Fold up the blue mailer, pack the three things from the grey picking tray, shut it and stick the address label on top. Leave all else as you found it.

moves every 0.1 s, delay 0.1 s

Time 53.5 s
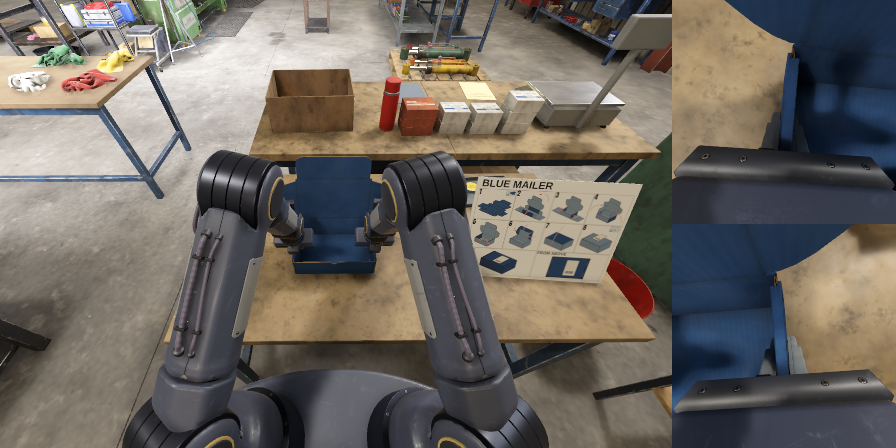C550 R529684381500592539600500500010e529565318 L470684380499593538600500501010e470564318 E500550

hold
hold
hold
hold
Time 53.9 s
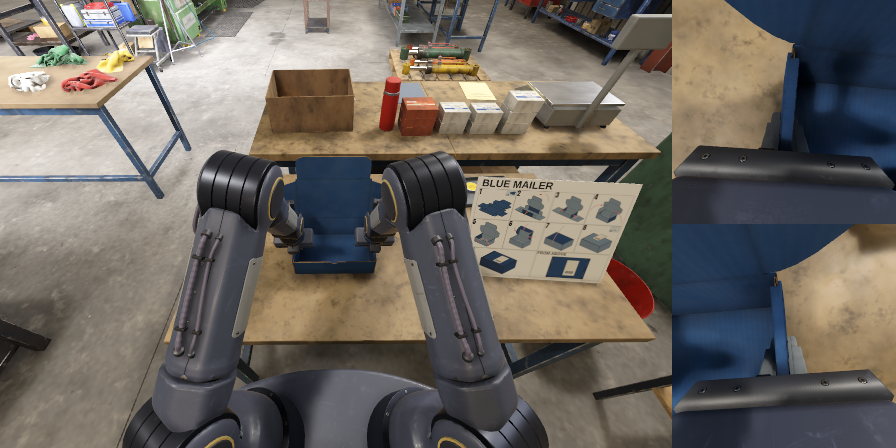C550 R529684381500592538600500500010e529565318 L470684380499593538600500501010e469564318 E500550

R499513500503500500520 L499512503504500500521
R499506500 L499506503504501500500
R499501500 L500500504
R499494500504500500523 L499494503504501500524
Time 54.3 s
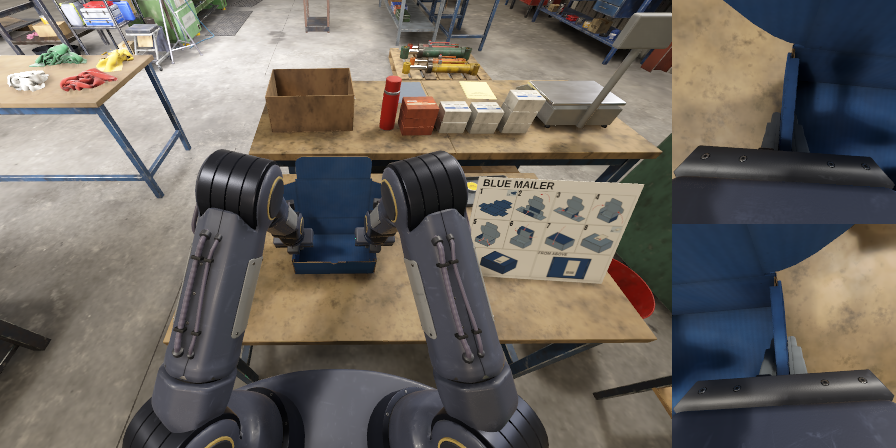C550 R529684380500593538600500500010e529563315 L470684379500593537600500500010e469562315 E500550

R499481497502500500500 L499482499502500500500
R500469494499500500515 L499469493499500500509
R501459489496499500500e502475476 L499458488496501500500
R502456488495497500505 L497455488494503500503
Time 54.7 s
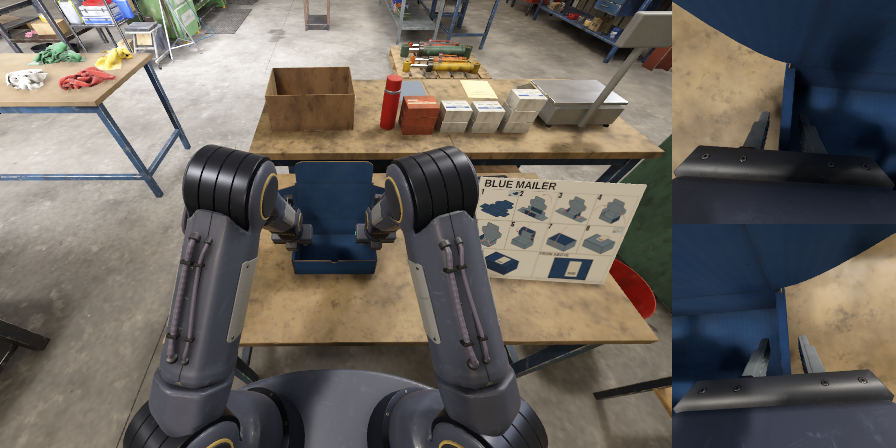C551 R529672377500593536600500501038e530556307 L470672376500593536600500499038e468555308 E500550

R506462493494491498500 L490460492493509502500
R511473500494485497504 L482469498494516503500
R517485507494477496500 L473479503494524504500e464494499
R520492511494471495505 L467485506495529505503
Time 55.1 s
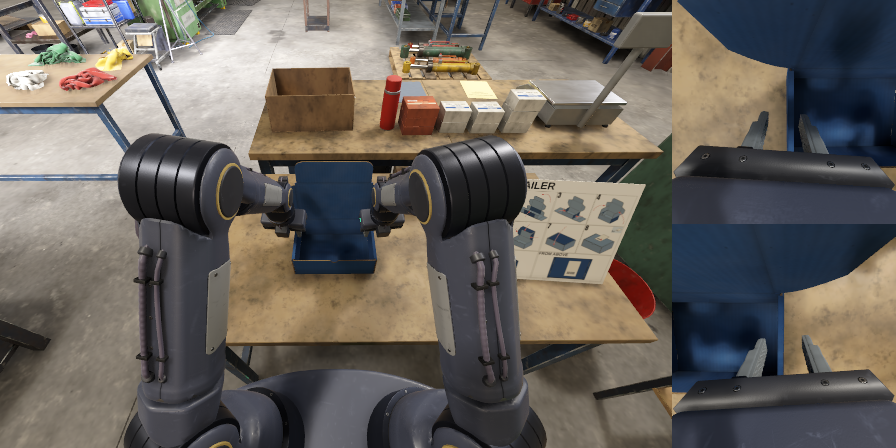C551 R533660377497596528598497521047e538550303 L463659375503596527598503478041e456548302 E500550

R523495512495469495500 L464488508495532505500
R524496512495468495505 L463488508495533505500
R524496512495468495500 L463488507495533505500
R524496513495467495505 L463488508495533505503
